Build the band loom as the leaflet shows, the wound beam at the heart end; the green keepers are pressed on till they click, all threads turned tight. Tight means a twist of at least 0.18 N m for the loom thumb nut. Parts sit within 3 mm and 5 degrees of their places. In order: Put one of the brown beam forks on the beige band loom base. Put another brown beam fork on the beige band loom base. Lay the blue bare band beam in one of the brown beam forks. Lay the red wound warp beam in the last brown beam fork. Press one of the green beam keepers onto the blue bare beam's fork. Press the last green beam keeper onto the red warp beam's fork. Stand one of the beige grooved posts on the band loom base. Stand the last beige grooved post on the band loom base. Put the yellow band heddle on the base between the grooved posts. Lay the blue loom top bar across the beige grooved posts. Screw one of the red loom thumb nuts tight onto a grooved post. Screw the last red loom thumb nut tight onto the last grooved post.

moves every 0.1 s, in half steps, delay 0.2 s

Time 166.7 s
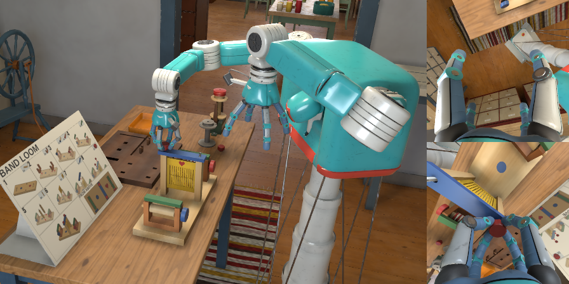C527 R473679585500600500410500544022t500483622i517500622m500518622r482500622e500624651 L532621500500600500478500598126t500573623i573500623m500427623r427500623e576586448

R496502502500606500500
R498502500500606500500
R496502500500582500500
R496502500500540500500
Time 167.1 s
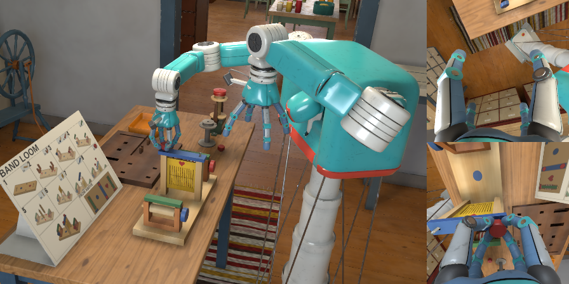C527 R473679585500600500469500595022t500483622i517500622m500518622r482500622e500625651 L532621500500600500478500598126t500573623i573500623m500427623r427500623e576586448

R496502502500510500500
hold
hold
Rt500505498i492500497m501492497r508500497
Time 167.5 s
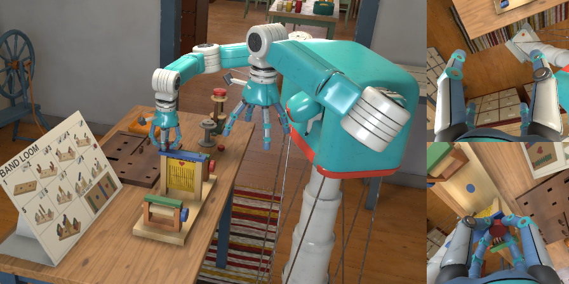C527 R473679585500600500506500600022t500483622i517500622m500518622r482500622e500626651 L532621500500600500478500598126t500573623i573500623m500427623r427500623e576586448

R496502502500498500500t500499500i499500500m500499500r501500500
R496502502500496500500t500498500i501500500m500501500r499500500
R496502502500492500500t500497500i503500500m500503500r497500500
R496500500500474500500t500497500i504500500m500504500r496500500
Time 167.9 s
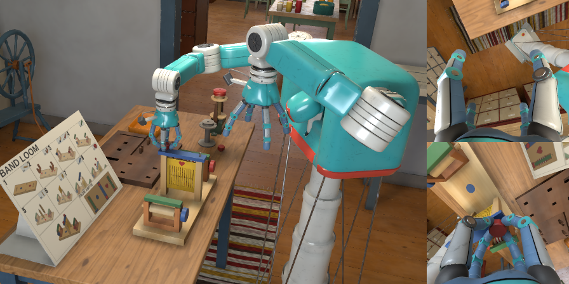C527 R473679585500600500506500600023t500482623i518500622m500518623r481500623e500626651 L532621500500600500478500598126t500573623i573500623m500427623r427500623e576586448

R496498500500452500500t500497500i504500500m500504500
R498496500500426498500e499486508
R498496500500404498500t500498500i503500500m500503500r498500500
R496496500500396500500t500498500r498500500
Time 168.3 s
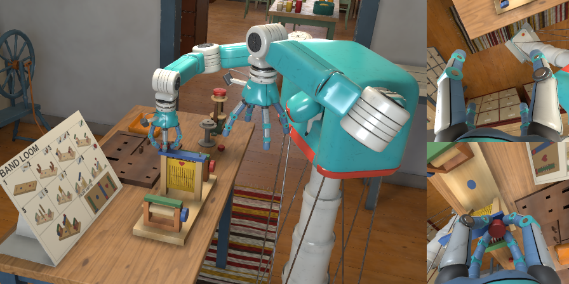C527 R473679585500600500486500599030t500478623i521500623m500522623r478500623e500626651 L532621500500600500478500598126t500573623i573500623m500427623r427500623e576586448

R496500502500396500500i502500500
R496500502500394500500
R496498500500394500500e499488506
R498498500502394500500t500499500
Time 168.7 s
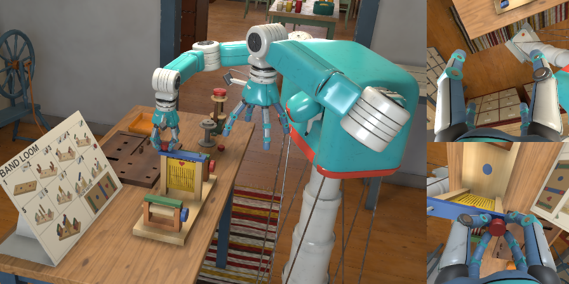C527 R473679585500600500423500563035t500476623i524500623m500524623r476500623e500624651 L532621500500600500478500598126t500573623i573500623m500427623r427500623e576586448

R498498500502394500500
R498500500500394498500
R496500500500396498500
R496500502500394500500e499490506
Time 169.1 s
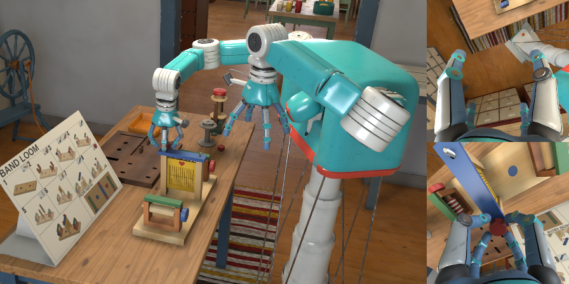C527 R473678585500600500401500489036t500475623i524500623m500525623r475500623e500622651 L532621500500600500478500598126t500573623i573500623m500427623r427500623e576586448

R496500500500394500500
R496498500502396500500
R496500500502396500500
R496500502500394500500
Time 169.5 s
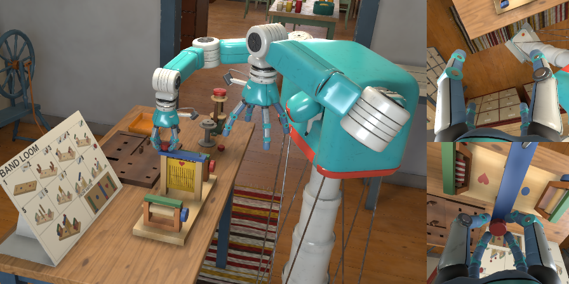C527 R473679585500600500438500421036t500475623i524500623m500525623r475500623e500621651 L532621500500600500478500598126t500573623i573500623m500427623r427500623e576586448

R496500502500394498500e498490504
R496498502500394498500
R496498500500394500500
R498500500500394500500
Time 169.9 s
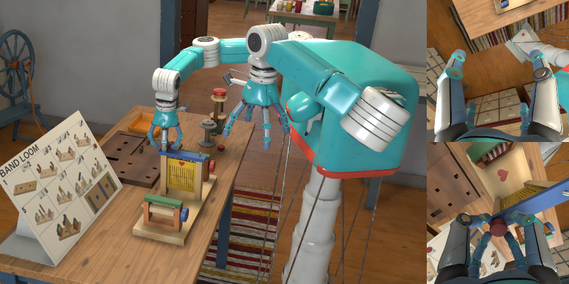C527 R473679585500600500513500401036t500475623i524500623m500525623r475500623e500620651 L532621500500600500478500598126t500573623i573500623m500427623r427500623e576586448

R498500500500396500500
R498500500500396500500e498490502
R496500502502394500500
R496498502500394500500
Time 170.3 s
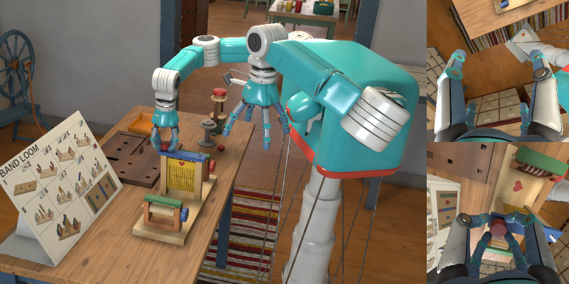C527 R473678585500600500579500439036t500475623i524500623m500525623r475500623e499620651 L532621500500600500478500598126t500573623i573500623m500427623r427500623e576586448

R496498500500394500500
R496498500500394500500
R498500500502394500500
R498500500502394500500e501490506
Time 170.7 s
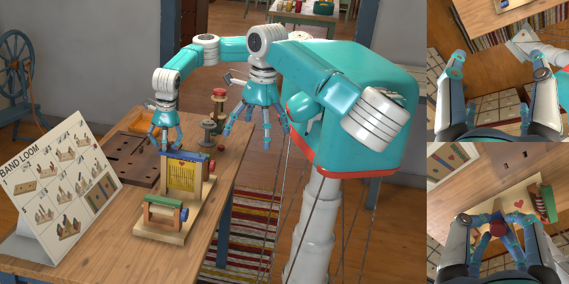C527 R473678585500600500599500514036t500475623i524500623m500525623r475500623e499619651 L532621500500600500478500598126t500573623i573500623m500427623r427500623e576586448

R496500502500402498500
R496498502500440498500
R496500502500478500500
hold
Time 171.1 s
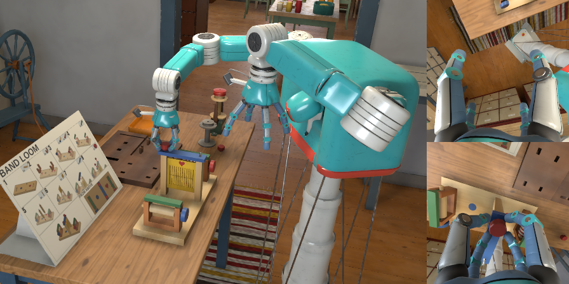C527 R473678585500600500561500579036t500475623i524500623m500525623r475500623e499618651 L532621500500600500478500598126t500573623i573500623m500427623r427500623e576586448

hold
Rt500503500i497500500m500497500r504500500
Rt500504500i496500500m500496500
Rm500496500r505500500
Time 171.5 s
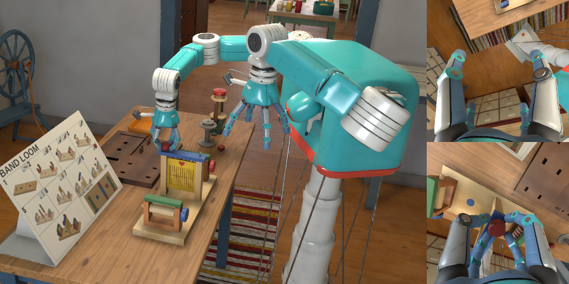C527 R473679585500600500553500585036t500475623i524500623m500525623r475500623e499618651 L532621500500600500478500598126t500573623i573500623m500427623r427500623e576586448

Rt500504500i496500500m500496500r504500500
Rt500500501i499500500m500499500r501500500
Rt500510496i486500494m500485494r515500493
Rt500519490i473500484m500473484r528500483
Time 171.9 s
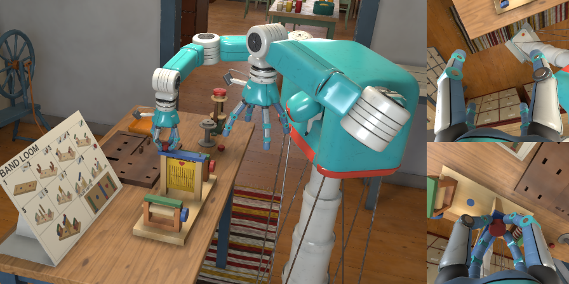C527 R473679585500600500553500585028t500479623i521500623m500521623r479500623e499618651 L532621500500600500478500598126t500573623i573500623m500427623r427500623e576586448

Rt500517490i475500485m500475485r526500484
R498498500500504500500t500517490i475500484m500476484r526500484
R498498500500522500500t500516491i477500486m500477486r524500486
R496500500498546500500t500515492m500478487
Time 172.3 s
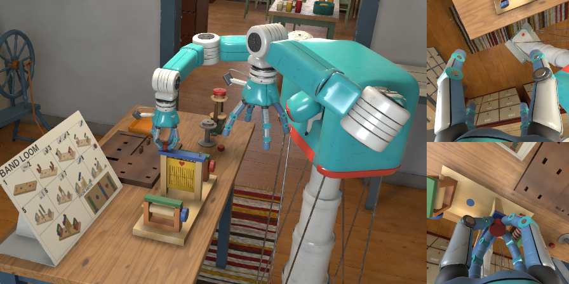C527 R473679586500600500553500585022t500482622i518500622m500517622r483500622e499618651 L532621500500600500478500598126t500573623i573500623m500427623r427500623e576586448

R496502500498574500500
R496502500500596500500e500498504
R496502500500604500500
R496502502500606500500
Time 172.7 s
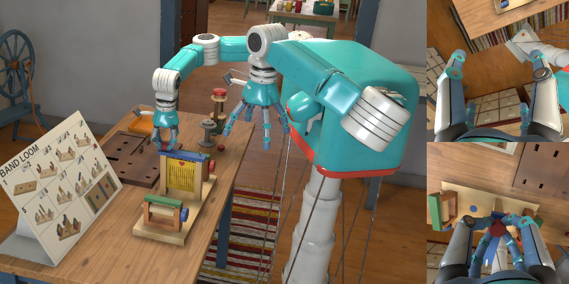C527 R473679585500600500578500562021t500482622i517500621m500517621r483500622e499619651 L532621500500600500478500598126t500573623i573500623m500427623r427500623e576586448

R496502502500606500500
R496502502498606500500t500516491i476500486m500476486r525500485e498500504
R496502500498606500500t500519489i473500483m500473483r528500482
R496502502500606500500t500521487i470500479m500471479r531500478
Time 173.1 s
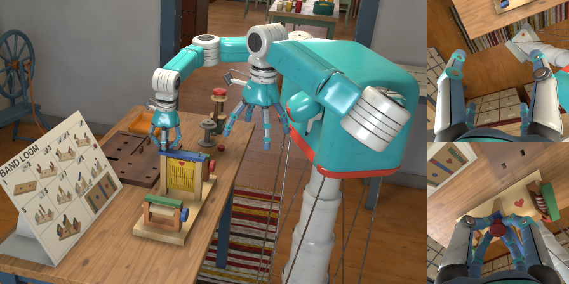C527 R473679585500600501599500489021t500482622i517500621m500517621r483500622e499620651 L532621500500600500478500598126t500573623i573500623m500427623r427500623e576586448

R496502502500606500500t500522486i469500478m500469478r532500477
R496502500498606500500
R498502500498606500500e501500506
R498502502500606500500
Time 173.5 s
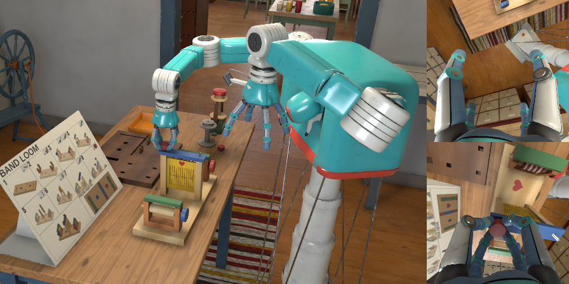C527 R473679585500600500561500421021t500482622i517500621m500517621r483500622e499620651 L532621500500600500478500598126t500573623i573500623m500427623r427500623e576586448

R496502502500606500500t500522486i468500477m500469477r532500476
R496500500500606500500
R496500500500606500500e500500504
R496502500498606500500
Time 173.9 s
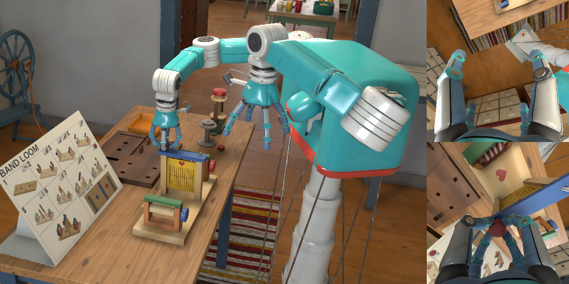C527 R473679585500600500486500401021t500482621i517500621m500517621r483500622e500621651 L532621500500600500478500598126t500573623i573500623m500427623r427500623e576586448

R496500502498606500500
R496500502500606500500
R496502500500606500500
R496500500498606500500e501502508
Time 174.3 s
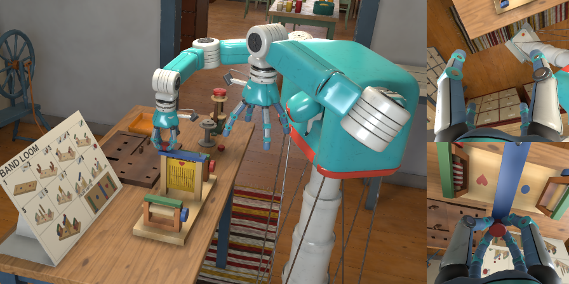C527 R473679585500600500420500441021t500482621i517500621m500517621r483500622e500622651 L532621500500600500478500598126t500573623i573500623m500427623r427500623e576586448

R496500502500606500500i468500476r533500475
R496500502500606500500t500522485m500468476
R498500500500606500500
R498500500500606500500e501502506
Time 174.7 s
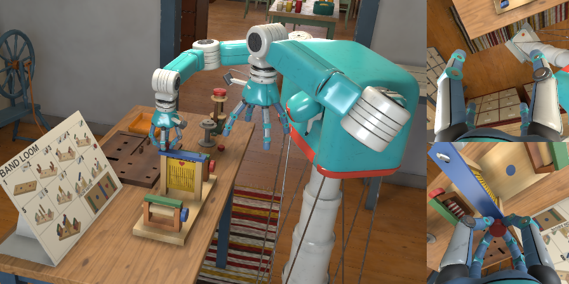C527 R473679585501600500401501516021t500482621i517500621m500517621r483500621e500623651 L532621500500600500478500598126t500573623i573500623m500427623r427500623e576586448

R496500500500606500500t500523485i467500475m500467475r534500474
R496500502500606502500t500524484i466500473m500466473r535500472
R496500502500606502500i465500473
R496500500498598500500
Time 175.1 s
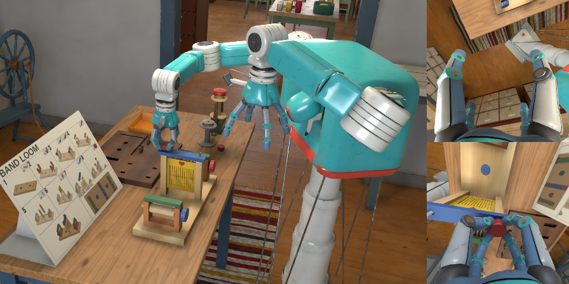C527 R473679585501600500442500582021t500483621i517500621m500517621r483500621e500625651 L532621500500600500478500598126t500573623i573500623m500427623r427500623e576586448

R496500500498562500500
R496500500500522500500
hold
hold
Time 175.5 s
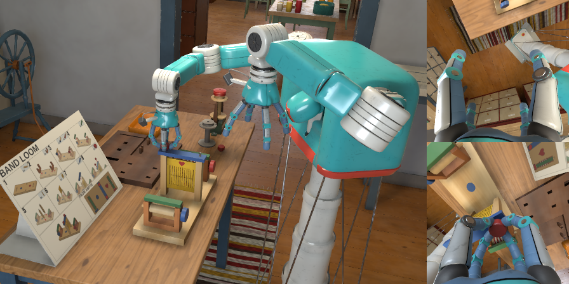C527 R473679585500600500504500600020t500483621i517500621m500517621r483500621e500627651 L532621500500600500478500598126t500573623i573500623m500427623r427500623e576586448

Rt500519489i472500482m500472482r528500481
Rt500507497i489500495m500489495r511500495
R498500502500498500500t500499500i501500500m500501500r499500500
R498500502500494500500t500498500i502500500m500502500r498500500
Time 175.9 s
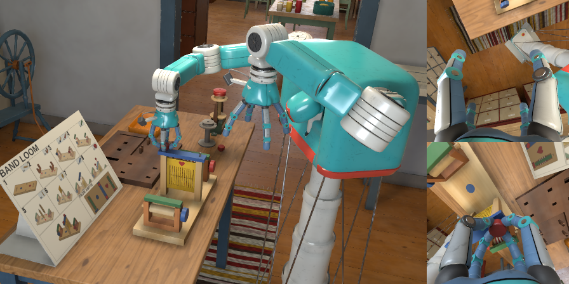C527 R473679585500600500505500600021t500483621i517500621m500517621r483500621e500627651 L532621500500600500478500598126t500573623i573500623m500427623r427500623e576586448

R496500502500476500500t500498500i502500500m500502500r498500500
R496500500500452500500e499488506
R496498500500424498500
R496496500500404498500t500499499m500500499
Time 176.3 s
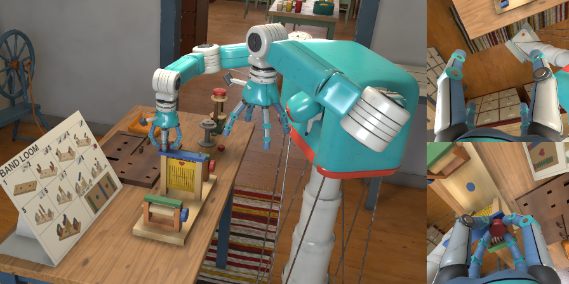C527 R473679585500600500497500600026t500480622i520500622m500519622r480500622e500627651 L532621500500600500478500598126t500573623i573500623m500427623r427500623e576586448

R496498500500398500500i500500499m500500499
R496498502500396500500i501500500m500502500r498500500
R496498502500394500500t500498501i503500500m500504501r497500500
R496500500500394500500t500498502i504500502r497500501e496486502
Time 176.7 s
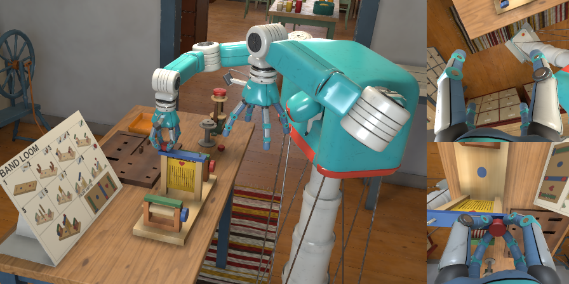C527 R473679585500600500437500577028t500479621i520500622m500520621r479500622e500625651 L532621500500600500478500598126t500573623i573500623m500427623r427500623e576586448

R498500500502394500500i503500501m500503501
R496498500502396500500t500499501i502500501m500502501r498500501
R496498500500396498500t500499500m500502501
R498500500500394498500t500499500i501500500
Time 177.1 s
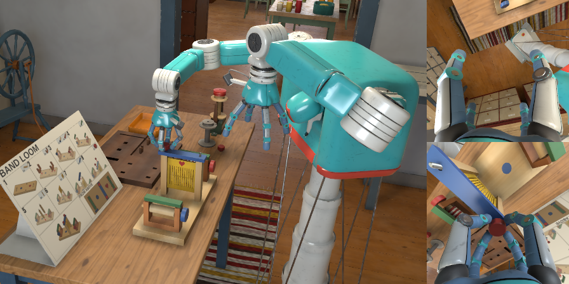C527 R473679585500600500400500509033t500477623i523500623m500523622r477500623e500623651 L532621500500600500478500598126t500573623i573500623m500427623r427500623e576586448

R498500502500394500500r499500500
R496500502500394500500e499488506
R496500500500396498500
R496498500502396500500
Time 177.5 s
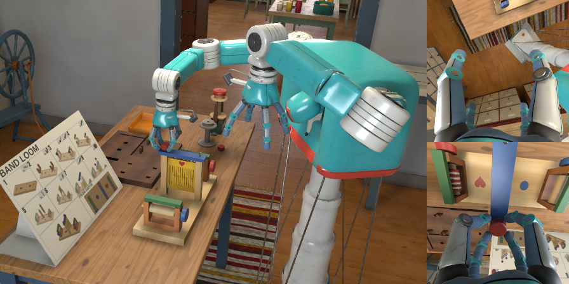C527 R473679585500600500424500435036t500476623i524500623m500525623r476500623e500622652 L532621500500600500478500598126t500573623i573500623m500427623r427500623e576586448

R496498500502394500500
R496498500500394500500
R498500502500394500500
R498500502500396500500e499490506
